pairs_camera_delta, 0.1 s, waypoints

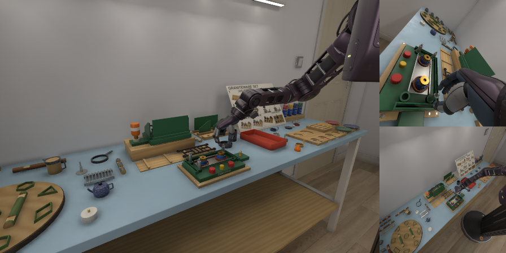R 139 65 744, 1 96 29, -100 1 1, 23, tips 13 21 105, 20 57 105, 5 57 105, -8 34 56, -18 33 50. Base. Camera 355, -1 -96 -29

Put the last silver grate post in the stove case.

position x=+15 y=-36 z=+51 rotation rx=+0.0 ry=+0.3 rz=+0.0 grip=-1 thumb thumb_x=+0 thumb_y=+0 thumb_z=+0 index index_x=+0 index_y=+0 index_z=+0 middle middle_x=+0 middle_y=+0 middle_z=+0 ring ring_x=+0 ring_y=+0 ring_z=-1 little little_x=+0 little_y=+0 little_z=-1 | base forward=+0 left=-1 turn_left=+0.0
